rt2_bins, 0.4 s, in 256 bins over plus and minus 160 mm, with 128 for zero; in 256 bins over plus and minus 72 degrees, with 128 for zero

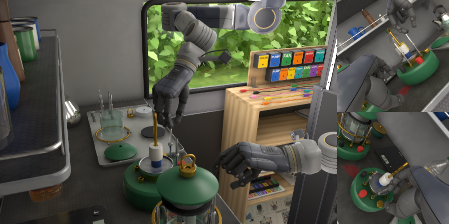R 503 -80 174, 6 2 -100, 95 31 6, 22, tips 15 28 124, 24 63 124, 6 66 125, -10 40 66, -21 39 60. L 458 88 89, 53 -37 -77, -63 44 -64, 29, tips 15 -16 124, 15 -77 125, 6 -44 74, -10 -40 66, -21 -39 59. Base. Camera 858 524 503, -45 -80 -40, -87 50 0

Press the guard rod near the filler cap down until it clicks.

0 127 127 118 128 128 128 189 128 128 128 128 130 128 128 128 128 128 128 128 128 128 128 128 128 128 128 128 128 179 128 128 128 128 128 128 128 128 128 128 128 128 128 128 128 128 128 128
